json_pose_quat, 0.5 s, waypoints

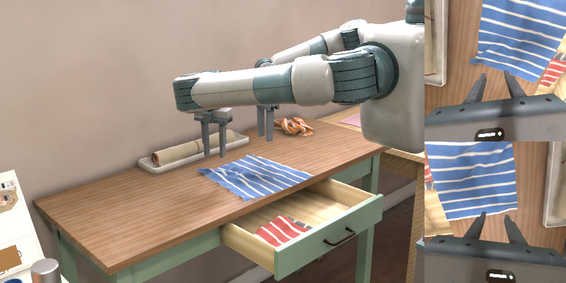R 696 -116 971, 0 0 -100, 96 -28 0, 54. L 699 135 972, 0 0 -100, -93 -36 0, 52. Base. Camera -589 1182 1622, 73 -59 -34, -64 -77 -4
{"right": {"position": [0.696, -0.116, 0.971], "rotation": [0.000, -0.800, -0.601, -0.001], "gripper": 0.054}, "left": {"position": [0.699, 0.135, 0.972], "rotation": [0.000, -0.825, 0.566, -0.002], "gripper": 0.052}, "base": [0.000, 0.000, 0.000]}

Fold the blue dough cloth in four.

{"right": {"position": [0.669, -0.125, 0.972], "rotation": [0.003, -0.713, -0.701, -0.001]}, "left": {"position": [0.672, 0.144, 0.973], "rotation": [0.001, -0.708, 0.706, -0.003]}}
